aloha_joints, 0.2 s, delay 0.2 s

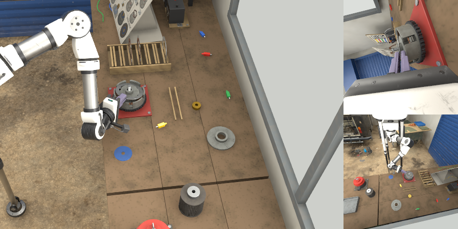R joints -40 105 139 123 139 111 -68, 680 180 879, 41 88 -24, -10 -21 -97, 4. Torso joints 661. Base. Camera 758 -1023 2274, 6 63 -78, 100 -2 6
[-0.690, 1.833, 2.425, 2.142, 2.419, 1.946, -1.188, 0.04, 0.661, 0.000, 0.000, 0.000]

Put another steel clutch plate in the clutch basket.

[-0.679, 1.828, 2.413, 2.154, 2.404, 1.970, -1.197, 0.07, 0.661, 0.000, 0.000, 0.000]
